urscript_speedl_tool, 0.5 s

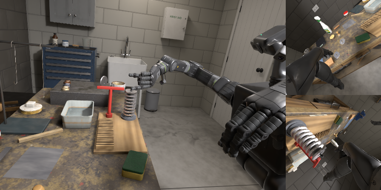R -21 210 807, -97 18 -14, 20 35 -92, 63, tips 15 -6 125, 15 100 126, 7 43 74, -10 41 66, -22 39 60. L 233 173 302, 0 100 0, 99 0 16, 96, tips 15 12 123, 21 -106 124, 4 -106 125, -13 -107 122, -28 -104 102. Base. Camera 411, 4 32 95, 99 -12 0

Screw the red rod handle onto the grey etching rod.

speedl(in_tool([-0.034, 0.048, 0.019, -0.33, 0.26, -1.26]), a=5) # right
rq_move(88) # right
set_thumb([0.000, 0.000, 0.000]) # right
set_index([0.000, 0.000, 0.000]) # right
set_middle([0.000, 0.000, 0.000]) # right
set_ring([0.000, 0.000, 0.000]) # right
set_little([0.000, 0.000, 0.000]) # right
speedl(in_tool([-0.001, -0.001, 0.001, 0.00, 0.00, 0.00]), a=5) # left
rq_move(0) # left
set_thumb([0.000, 0.000, 0.000]) # left
set_index([0.000, 0.000, 0.000]) # left
set_middle([0.000, 0.000, 0.000]) # left
set_ring([0.000, 0.000, 0.000]) # left
set_little([0.000, 0.000, 0.000]) # left
set_base([0.000, 0.000, 0.000])
